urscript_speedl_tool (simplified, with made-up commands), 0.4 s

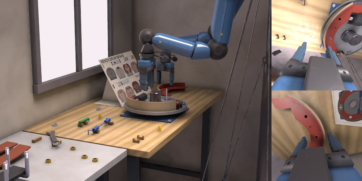R 177 566 2608, 1 100 -1, -83 1 55, 74. L 52 451 2012, 0 100 0, 43 0 90, 69. Base. Camera 1412, 0 23 97, 100 0 0

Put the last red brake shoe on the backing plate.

right: speedl(in_tool([0.002, -0.001, 0.071, 0.00, 0.00, 0.00]), a=5)
right: rq_move(54)
left: speedl(in_tool([0.000, 0.000, 0.000, 0.00, 0.00, 0.00]), a=5)
left: rq_move(67)
set_base([0.000, 0.000, 0.000])
